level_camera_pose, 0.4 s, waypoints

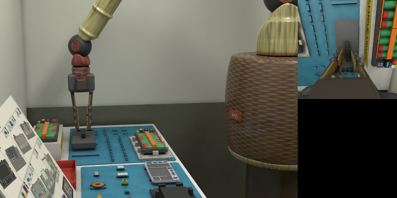R -235 379 1536, 2 100 -4, -99 1 -16, 26. Base. Camera 1270, 0 18 98, 100 0 0
R441595634502600496401501484026 B500500500

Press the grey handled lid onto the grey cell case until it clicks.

R441601634
